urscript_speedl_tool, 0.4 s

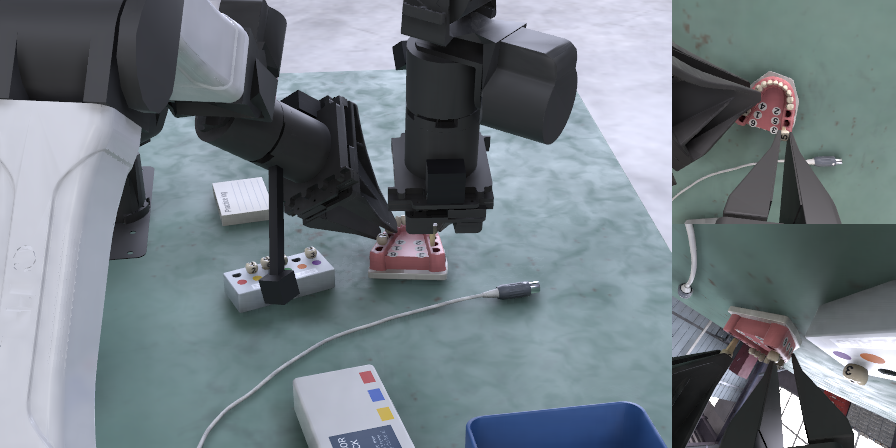R 26 468 849, 67 60 44, -74 58 35, 16. L 71 442 818, -1 99 16, 100 1 0, 8. Camera 1359, -1 48 88, 100 3 0

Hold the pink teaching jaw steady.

speedl(in_tool([0.000, 0.000, 0.000, 0.00, 0.00, 0.00]), a=5) # right
rq_move(200) # right
speedl(in_tool([0.012, 0.003, 0.002, -0.01, -0.02, -0.15]), a=5) # left
rq_move(255) # left
